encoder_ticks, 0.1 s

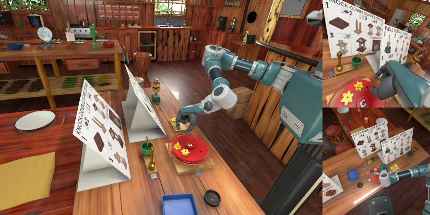R joints 99 28 -103 121 -129 94 -49, 511 -6 133, 20 15 -97, 84 -53 9, 12, tips 15 28 125, 15 65 126, 6 44 74, -10 40 66, -22 39 59. Torso joints 688. Base. Camera 587 576 593, 3 -85 -52, -100 -6 4
3177,2361,875,3426,583,3122,1493,12,15,28,125,15,65,126,6,44,74,-10,40,66,-22,39,59,688,0,0,2048

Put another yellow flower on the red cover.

3198,2324,859,3393,608,3124,1400,12,15,28,125,15,66,125,6,44,74,-10,40,66,-21,39,60,688,0,0,2048
